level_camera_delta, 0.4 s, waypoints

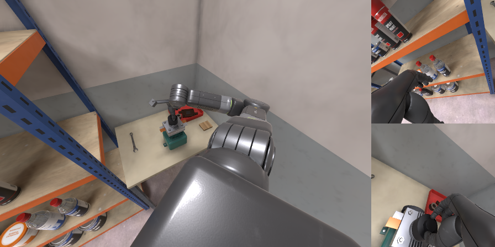R -74 472 494, -1 100 -1, -30 0 95, 17, tips 13 25 124, 15 68 125, 7 45 63, -10 43 56, -22 42 51. L -394 574 -69, 0 100 0, 80 0 -60, 96, tips 15 12 123, 21 -106 124, 4 -106 125, -13 -107 122, -28 -104 102. Base. Head -58 47. Camera 716, 0 74 68, 100 0 0

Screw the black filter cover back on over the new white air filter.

R499501501500478499501t501499500i500499500m500500500r500500500l500500501 L500500500 B500500500 E500500
